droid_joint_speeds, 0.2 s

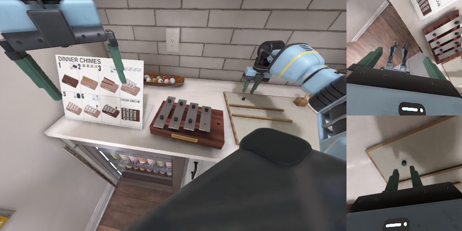R joints 100 78 -67 62 -97 97 -151, 434 -691 77, 1 0 -100, -72 -70 -1, 30. L joints 147 9 -88 80 122 -102 75, 432 -6 319, 0 0 -100, 0 -100 0, 110. Torso joints 439. Base. Camera 166 -41 439, 61 -36 -71, -51 -86 0

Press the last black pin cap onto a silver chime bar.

[-0.03, 0.00, -0.01, -0.03, 0.03, -0.05, -0.05, 0.73, 0.00, 0.00, 0.00, 0.00, 0.00, 0.00, 0.00, 0.00, 0.000, 0.000, 0.000, 0.00]
